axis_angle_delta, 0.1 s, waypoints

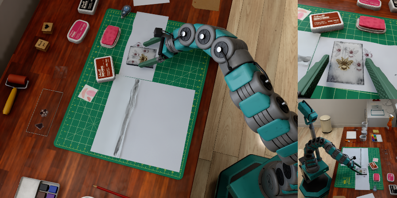R 684 252 785, 47 55 -68, 76 -65 0, 80. Camera 121 502 1794, 36 -16 -92, -49 -87 -4

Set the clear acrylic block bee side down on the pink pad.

position: 0.1 0.1 -0.4; rotation: 1.00 0.04 0.01 0.2
